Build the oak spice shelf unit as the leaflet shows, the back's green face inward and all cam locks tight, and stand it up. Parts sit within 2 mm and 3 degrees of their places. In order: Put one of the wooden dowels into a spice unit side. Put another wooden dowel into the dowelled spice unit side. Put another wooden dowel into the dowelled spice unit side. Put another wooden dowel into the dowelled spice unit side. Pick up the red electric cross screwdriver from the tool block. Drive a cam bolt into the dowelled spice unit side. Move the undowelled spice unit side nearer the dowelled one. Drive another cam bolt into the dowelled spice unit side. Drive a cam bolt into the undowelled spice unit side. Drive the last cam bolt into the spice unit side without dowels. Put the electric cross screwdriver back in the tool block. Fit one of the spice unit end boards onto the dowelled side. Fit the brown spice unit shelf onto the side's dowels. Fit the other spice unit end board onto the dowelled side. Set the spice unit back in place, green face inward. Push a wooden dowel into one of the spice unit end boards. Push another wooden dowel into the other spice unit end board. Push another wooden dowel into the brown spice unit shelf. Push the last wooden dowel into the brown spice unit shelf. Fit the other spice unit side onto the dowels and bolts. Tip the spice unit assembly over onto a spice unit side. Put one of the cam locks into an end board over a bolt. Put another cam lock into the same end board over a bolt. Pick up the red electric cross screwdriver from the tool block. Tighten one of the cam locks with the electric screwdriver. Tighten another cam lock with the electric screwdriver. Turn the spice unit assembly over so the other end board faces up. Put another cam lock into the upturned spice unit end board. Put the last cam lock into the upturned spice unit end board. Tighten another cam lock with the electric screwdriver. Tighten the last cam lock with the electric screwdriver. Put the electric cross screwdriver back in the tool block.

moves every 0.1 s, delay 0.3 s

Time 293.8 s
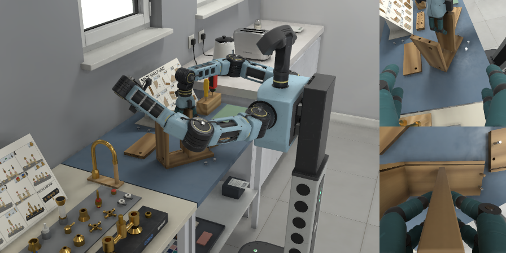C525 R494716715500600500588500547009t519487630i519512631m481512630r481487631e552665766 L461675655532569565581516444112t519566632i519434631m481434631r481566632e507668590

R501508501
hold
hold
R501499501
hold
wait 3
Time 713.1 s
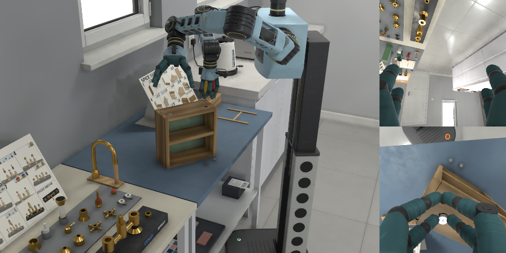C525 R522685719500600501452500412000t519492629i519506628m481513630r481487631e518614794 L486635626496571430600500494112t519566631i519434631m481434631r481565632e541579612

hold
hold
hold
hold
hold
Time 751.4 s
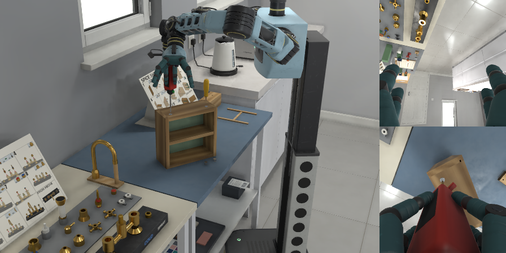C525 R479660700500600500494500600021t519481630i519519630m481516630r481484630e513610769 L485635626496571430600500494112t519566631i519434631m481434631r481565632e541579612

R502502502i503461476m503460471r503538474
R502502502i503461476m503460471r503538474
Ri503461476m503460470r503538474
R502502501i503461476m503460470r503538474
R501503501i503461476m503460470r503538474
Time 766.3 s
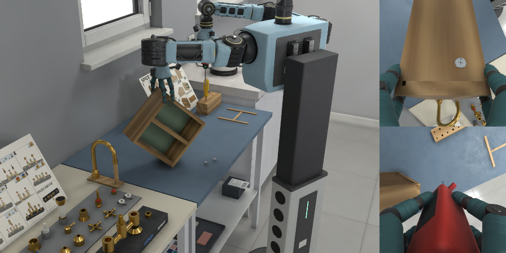C525 R518651759500600500580500560021t519481630i519519630m481516630r481484630e594606768 L471676702498600499548500413105t519560632i519439632m481439632r481560632e472607626

Ri504461476m503460471r504538473 L554512527490501518500
Ri504461476m503460471r504538473 L553517526490501518500e520498590
Ri504461476m503460471r504538473 L549520524491501517500e528505586
Ri504461476m503460471r504538473 L544522521492500515500e533511576
Ri504461476m503460471r504538473 L534520515493500512500e532515560
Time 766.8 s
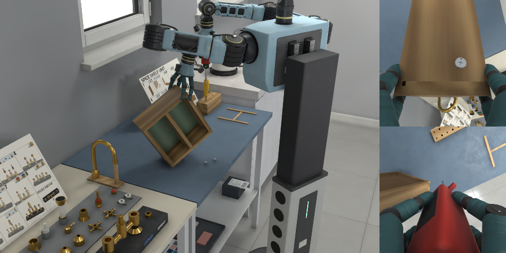C525 R518651759500600500580500560021t519481630i519519630m481516630r481484630e594606768 L491679713473595485549500413105t519560632i519439632m481439632r481560633e470602654

Ri504461476m503460471r504538473 L524517510495500509500e527514543
Ri504461476m503460471r504538473 L516514505496500507500e522510530
Ri504461476m503460471r504538473 L512513503497500506500
Ri504461476m503460471r504538473 L510512502497500505500t499466503i501555498m501555498r501447499
Ri504461476m503460471r504538473 L510510503497500505500
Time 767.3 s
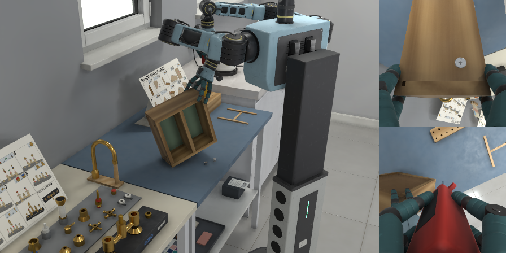C525 R519651759500600500580500560021t519481630i519519630m481516630r481484630e594605768 L507686722455586475549500413105t520560632i519439632m481439632r481560633e482605684

Ri504461476m503460471r504538473 L512509504498500505500
Ri504461476m503460471r504538473 L512510504498500505500
Ri504461476m503460471r504538473 L512510504498500504500
Ri504461476m503460471r504538473 L511510504497500504500
Ri504461476m503460471r504538473 L510511504497500505500
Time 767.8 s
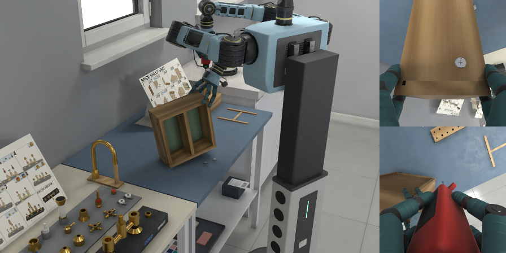C525 R518651759500600500580500560021t519481630i519519630m481516630r481484630e594606768 L512691725449581472549500413105t519560632i519439632m481439632r481560632e490609693

Ri504461476m503460471r504538473 L511511504497500505500
Ri504461476m503460471r504538473 L510511503498500505500
Ri504461476m503460471r504538473 L510511503498501504500
Ri504461476m503460471r504538473 L509511503498501504500
Ri504461476m503460471r504538473 L509510503498500504500
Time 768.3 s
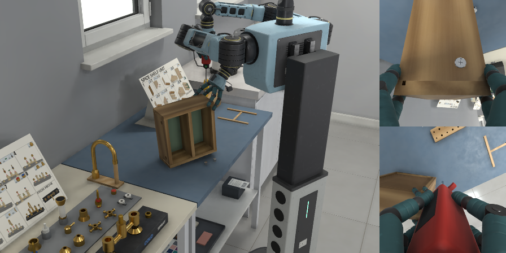C525 R519651759500600500580500560021t519481630i519519630m481516630r481484630e594606768 L517695728443575468549500413105t519560632i519439632m481439632r481560632e499615700

Ri504461476m504460471r504538473 L506507501i501555498m501555498r501447499
Ri504461476m504460471r504538473 L502504499499500501500i501555498m501555498r501447499
Ri504461476m504460471r504538473 Li501555498m501555498r501447499
Rt498526488i504461476m504460471r504538473 Li501555498m501555498r501447499
Ri504461476m504460471r504538473 L498499497i501555498m501555498r501447499
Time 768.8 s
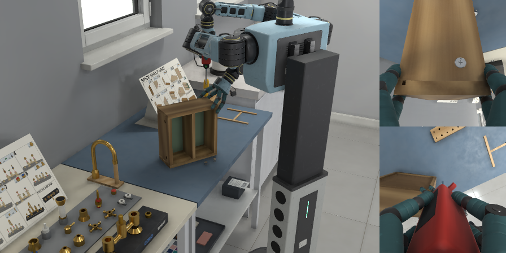C525 R519651759500600500580500560021t519481630i519519630m481516630r481484630e594606768 L521699730438571466548500413105t519560632i519439632m481439632r481560632e506620704

Ri504461476m504460471r504538473 Lt498465503i501555498m501555498r501447499
Ri504461476m504460471r504538473 L500497498500500500500i501555498m501555498r501447499
Ri504461476m504460471r504538473 Li501555498m501555498r501447499
Ri504461476m504460471r504538473 Li501555498m501555498r501447499
Ri504461476m504460471r504538473 Li501555498m501555498r501447499
Ri504461476m504460471r504538473 L502497499i501555498m501555498r501447499
Ri504461476m504460471r504538473 Li501555498m501555498r501447499
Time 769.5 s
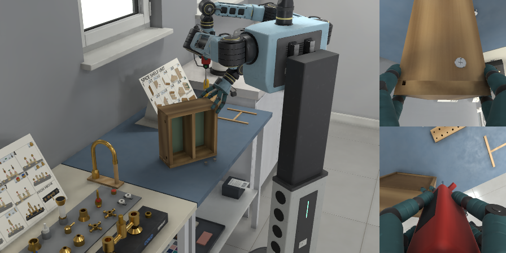C525 R518651759500600500580500560021t518481630i519519630m481516630r481484630e594606768 L521699730438570466548500412105t519560632i519439632m481439632r481560632e507620705

Ri504461476m504460471r504538473 Li501555498m501555498r501447499
Ri504461476m504460471r504538473 Li501555498m501555498r501447499
Ri504461477m503460471r504538473 Li501555498m501555498r501447499
Ri504461477m503460471r504538473 Li501555498m501555498r501447499
Ri504461476m503460471r504538473 Li501555498m501555498r501447499
Ri504461476m503460471r504538473 Li501556498m501555498r501447499
Ri504461476m503460471r504538473 L501499498t499470503i501548500m501547500r501455501
Ri504461476m503460471r504538473 Lt500488503i501520504m501520504r501481504
Ri504461476m503460471r504538473 Lt500501500i500499500m500499500r500501500
Ri504461476m503460471r504538473 Lt500503500i500497500m500497500r500502500
Ri504461476m503460471r504538473
Ri504461476m503460471r504538473 Li500500501
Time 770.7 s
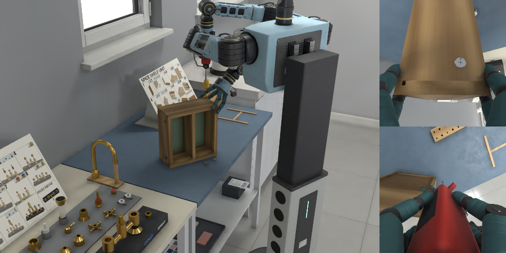C525 R518651759500600500580500560021t518481630i519519630m481516630r481484630e594606768 L521699730438570466548500412107t519561632i519438632m481438632r481561632e507620705

Ri504461476m503460471r504538473 L500499499
R506497502i504461476m503460471r504538473 L503496501i500502501
R515496507i504461476m503460471r504538473 L507491503t500499501i500503501
R528493516i504461476m503460471r504538473 L514482506501500499500
R541491524i504461476m503460471r504538473 L518474509502500498500e508483505
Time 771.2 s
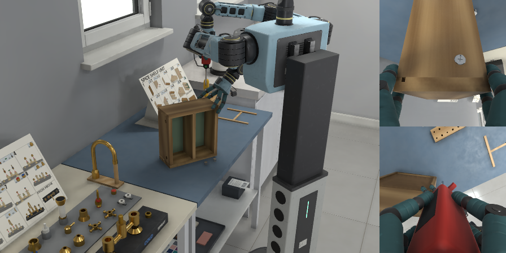C525 R518651759500600500580500560021t518481630i519519630m481516630r481484630e594606768 L521699730438570466548500412112t519564632i519435631m481436632r481563632e507620705

R552488531i504461476m503460471r504538473 L511470505504500493500i500499500e493472499
R559487535i504461476m503460471r504538473 L497470497507500487500t500501499i500498499m500499500r500502499e474465487
R561486537i504461476m503460471r504538473 L477471486510500479500t499502499
R561486537i504461476m503460471r504538473 L461470477514500473500i500498499r500503499
R560486536i504461476m503460471r504538473 L449473470517499468500t500502499m500499499e414481410
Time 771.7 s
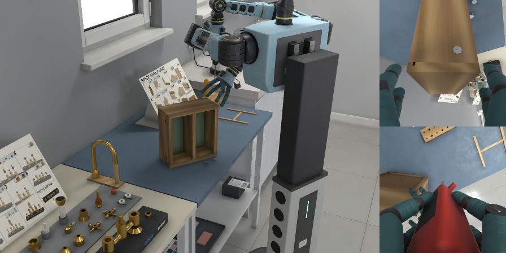C525 R533648768499600501580500560021t518481630i519519630m481516630r481484630e606606775 L526690733441574468548500412111t519563633i519436632m481436632r481563632e509615706

R560486536i504461476m503460471r504538473 L444478467518499466500e421495390
R561486536i504461476m503460471r504538473 L441486466518499465500m500499500e438507377
R563486537i504461476m503460471r504538473 L440492465518500465500
R564486538i504461476m503460471r504538473 L440498465519500465500
R564486538i504461476m503460471r504538473 L440500465519499466500
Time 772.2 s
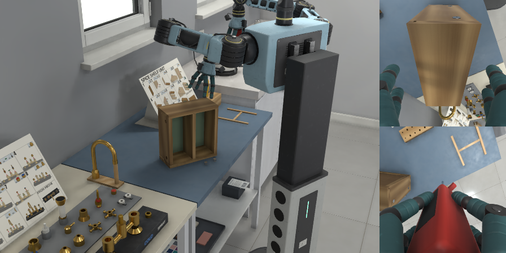C525 R558643785499600501580501560021t518481630i519519630m481516630r481484630e631606781 L509680723478597488548500412112t519566631i519434631m481434631r481566631e479603678

R561487537i504461476m503460471r504538473 L439501465519499466500
R556488534i504461476m503460471r504538473 L438502466518499466500
R544490527i504461476m503460471r504538473 L439506466519500466500
R533492520i504461476m503460471r504538473 L441511468519500466500
R519495512i504461476m503460471r504538473 L444520470519500466500
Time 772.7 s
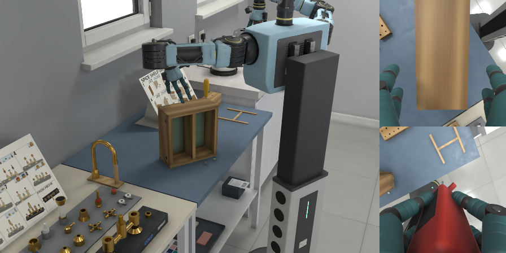C525 R584638801499600500580501560021t518481630i519519630m481516630r481484630e652606778 L485679709529594515548499412112t519566631i519434631m481434631r481566631e471612629

Ri504461476m503460471r504538473 L448529472519500466500
Ri504461476m503460471r504538473 L457532477518499471500
Ri504461476m503460471r504538473 L467529483515499477500
Ri504461476m503460471r504538473 L478525488512500482500
Ri504461476m503460471r504538473 L492521495508500487500
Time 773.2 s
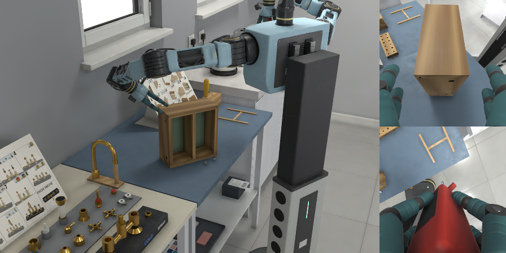C525 R594635808499600500580500560021t518481630i519519630m481516630r481484630e659607776 L462686697570561537548498412112t519566631i519434631m481434631r481566631e472618625

Ri504461476m503460471r504538473 L506518500505501491500
R503499499i504461476m503460471r503538473 L516514505503501495500
Ri504461476m503460471r503538473 L520511507501501497500e504509497
Ri504461476m503460471r503538473 L515506505
Ri504461476m503460471r503538473
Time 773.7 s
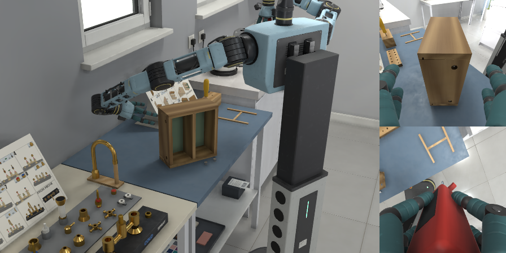C525 R594636808500600500580500560021t518481630i519519630m481516630r481484630e659607776 L454695693581537545549501413112t519566631i519434631m481434631r481566631e473637646

Ri504461476m503460471r503538473
Ri504461476m503460471r503538473 L502499500
Ri504461476m503460471r503538473
Ri504461476m503460471r503538473
Ri504461476m503460471r503538473
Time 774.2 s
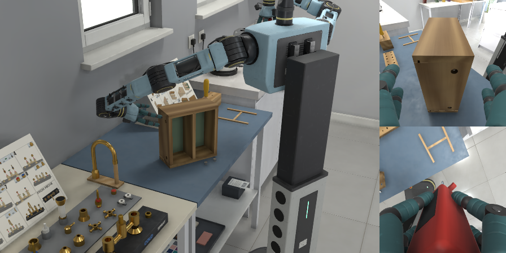C525 R594636808500600500580500560021t518481630i519519630m481516630r481484630e659607776 L458698695582536545548500412112t519566631i519434631m481434631r481566631e474639645

R501498498i504461476m503460471r503538473 L502499498
R500498497i504461476m503460471r503538473
Ri504461476m503460471r503538473 L502499498
Ri504461476m503460471r503538473
Ri504461476m503460471r503538473
Ri504461476m503460471r503538473
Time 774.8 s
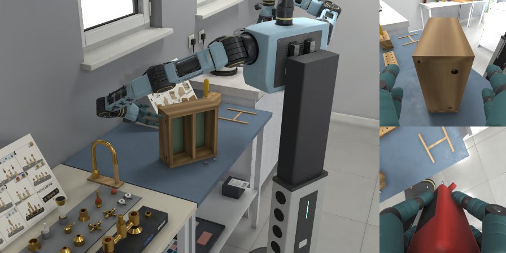C525 R594636808500600500580500560021t518481630i519519630m481516630r481484630e659607776 L458698695582536545548500412112t519566631i519434631m481434631r481566631e474638645

Ri504461476m503460471r503538473
Ri504461476m503460471r503538473
Ri504461476m503460471r503538473 L505500500
Ri504461476m503460471r503538473 L511500503
Ri504461476m503460471r503538473 L518502507e500498483
Ri504461476m503460471r503538473 L523502509500499501500e500499478
Ri504461476m503460471r503538473 L523503509e501501481
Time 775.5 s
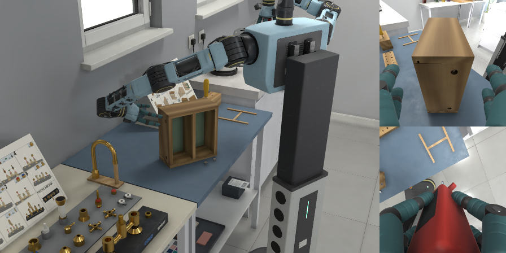C525 R594636808500600500580500560021t518481630i519519630m481516630r481484630e659607776 L459698696582536545548500412112t519566631i519434631m481434631r481566631e474638644

Ri504461476m503460471r503538473 L519503508e502501488
Ri504461476m503460471r503538473 L516503507e502503494
Ri504461476m503460471r503538473 L514504506e502504497
Ri504461476m503460471r503538473 L513504506500500500500e502505498
Ri504461476m503460471r503538473 L512504505e502505498
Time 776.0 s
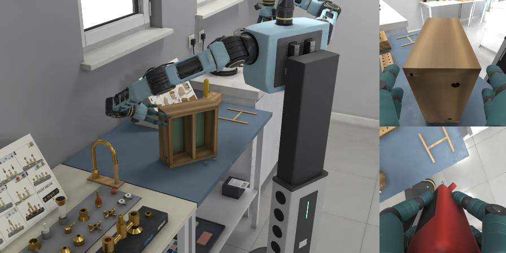C525 R594635808500600500580500560021t518481630i519519630m481516630r481484630e659607776 L467699699581536545549500413112t519566631i519434631m481434631r481566631e474637636

Ri504461476m503460471r503538473 L510503503
Ri504461476m503460471r503538473
Ri504461476m503460471r503538473 L504501500
Ri504461476m503460471r503538473
Ri504461476m503460471r503538473 Lt499499500i500504502
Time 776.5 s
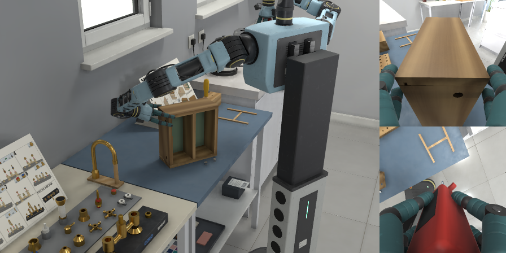C525 R594636808500600500580500560021t518481630i519519630m481516630r481484630e659607776 L472701702581536545549500413112t519567631i519432630m481434631r481566631e475639634

Ri504461477m503460472r503538474
Ri504461477m503460472r503538474 Lm500505500r500495500
Ri504461476m503460471r503538473 Li500503502
Ri504461476m503460471r503538473 Lt500499501
Ri504461476m503460471r503538473 Li500503501m500498500
Rt499526488i504461476m503460471r503538473 Lt500484504i500525506m500520504r500480504
Ri504461476m503460471r503538473 Lt500470505i500546506m500542504r500459503
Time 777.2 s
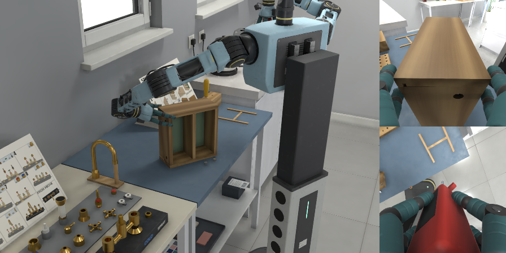C525 R594636808500600500580500560021t518481630i519519630m481516630r481484630e659607776 L472701702581536545549500413112t518567630i519431630m481436631r481563631e475639634

Ri504461476m503460471r503538473 Lt500461504i500560502m500558498r500445498
Ri504461476m503460471r503538473 Li500559501r500445497
Ri504461476m503461471r503538473 Lm500557497
Ri504461476m503461471r503538473
Ri504461476m503460471r503538473
Ri504461476m503460471r503538473
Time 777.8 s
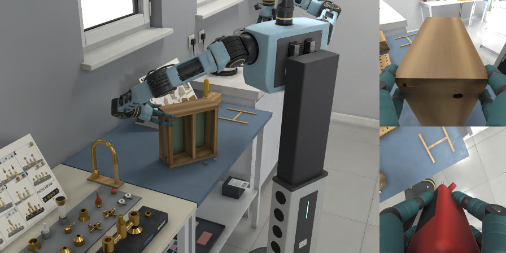C525 R594635808500600500580500560021t519481630i519519630m481516630r481484630e659607776 L472701702581537546549500413112t519562632i519434631m481438632r481559632e475639634

Ri504461476m503460471r503538473
Ri504461476m503461471r503538473 L502498499499500500500
Ri504461476m503461471r503538473 L503494499499500502500
Ri504461476m503461471r503538473 L503490499498499503500
Ri504461476m503460471r503538473 L503487499498499504500e500492486
Ri504461476m503460471r503538473 L504485497496498505500m500558497r500444496
Ri504461476m503461471r503538473 L502482497496498506500
Ri504461476m503461471r503539473 L498476495494496508500
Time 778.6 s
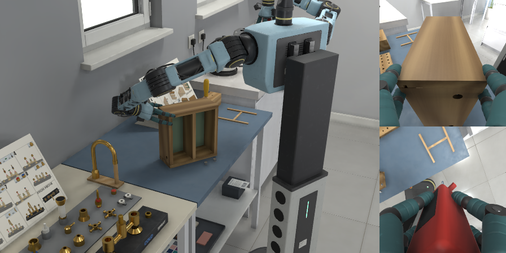C525 R594636808500600500580500560021t519482630i519519630m481516630r481484630e659607776 L472700702580540546550501413105t519559632i519438632m481439632r481559632e475637632

Ri504461476m503461471r503538473 L495471493492495510500m500557497r500445496
Ri504461476m503460471r503538473 L491467491491492512500
Ri504461476m503460471r503538473 L487466489490491514500
Ri504461476m503461471r503538473 L485469490489491514500t500476499i500545492m500556491r500451491
Ri504461476m503461471r503539473 L483473494489491513500t500468486i500540473m500543472r500459472
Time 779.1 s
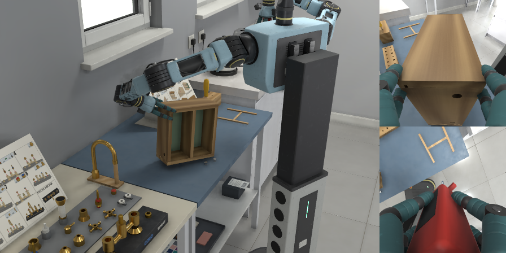C525 R594636808500600500580500560021t519482630i519519630m481516630r481484630e659607776 L472693701572552546554501416102t518557633i519439632m481439632r481558633e475630623

Ri504461476m503461471r504538473 L481478497489491512500t500454476i500540467m500539469r500461470
Ri504461476m503460471r504538473 L485486498492493508500t501491498i500498503m500499503r500502503
Ri504461476m503460471r504538473 Lt501500502i500489509m500497504r500504504
Ri504461476m503461471r504538473 Lt500499502m500499503r500502503
R501498498i504461476m503461471r504539473 L500499498t500496500i500495505m500503501r500498501
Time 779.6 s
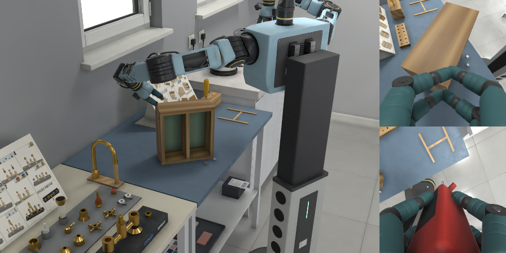C525 R594636808500600500580500560021t519482630i519519630m481516630r481484630e659607776 L464681698553571546565500424000t518511629i519504622m481495627r481504627e476619613

Ri504461476m503461471r504539473 Lt500495500r500496501
Ri504461476m503461471r504538473 Lt500495500
Ri504461476m503461471r504538473 L501499499t500501500i500494500m500495499r500504500
Ri504461476m503461471r504538473 L498494496t500515500i500482500m500483499r500517499
Ri504461476m503461471r504538473 L493489492t500527500i500471500m500472499r500528499
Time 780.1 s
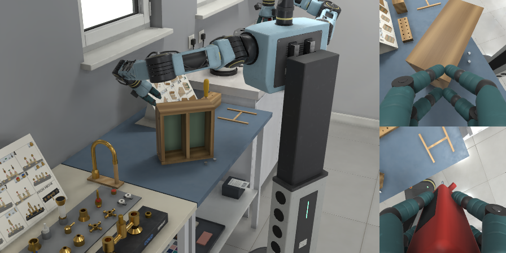C525 R594636808500600500580500560021t519482630i519519630m481516630r481484630e659607776 L462681698551573545567500425000t519509631i519495631m481493632r481507632e477618613

Ri504461476m503461471r504538473 L489487492500502500500t500535500i500463500m500464500r500536500
Ri504461476m504461472r504538473 L488489496500506500500t500538499i500460499m500461499r500540499
Ri504461476m504461472r504538473 L487498506501513499500t500533499i500464499m500464499r500535499
Ri504461476m504461471r504538473 L488509517501520498500r500525499
Ri504461476m504461471r504538473 L487518526502526498500r500513499
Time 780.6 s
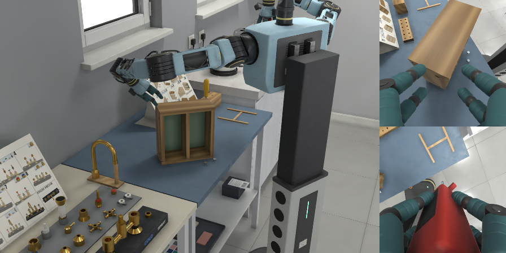C525 R594636808500600500580500560021t519482630i519519630m481516630r481484630e659607776 L460678696551573544566500425059t519539632i519464632m481464632r481536632e477617612

Ri504461476m504461472r504538473 L488522531501529498500
Ri504461476m504461472r504538473 L495522528501525499500
Ri504461476m504461472r504538473 L505521521500518499500
Ri504461476m504461472r504538473 L513519513500510500500
Ri504461476m504461472r504538473 L516517506
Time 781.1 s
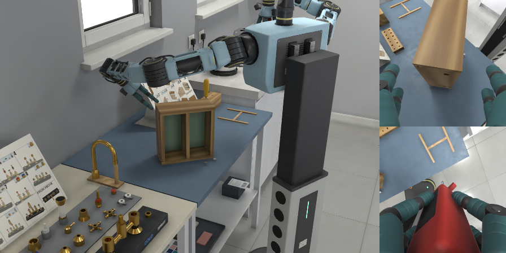C525 R594636808500600501580500560021t519482630i519519630m481516630r481484630e659607776 L454683704566571527538500408112t519566631i519434631m481434631r481566631e472628632

Ri504461476m504461472r504538473 L512512502
Ri504461476m504461472r504538473 L507506500
Ri504461476m504461472r504538473
Ri504461476m504461472r504538473
Ri504461476m504461472r504538473
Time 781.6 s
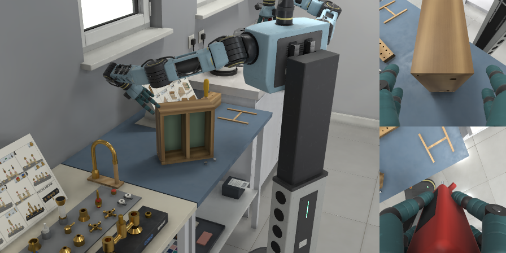C525 R594635808500600501580500560021t519482630i519519630m481516630r481484630e659607776 L458690709569570519527500404112t519566631i519434631m481434631r481566631e472633645

Ri504461476m504461472r504538473
Ri504461476m504461472r504538473 L504502499
Ri504461476m504461472r504538473 L509507500
Ri504461476m504461472r504538473 L514512502
Ri504461476m504461472r504538473 L516515503
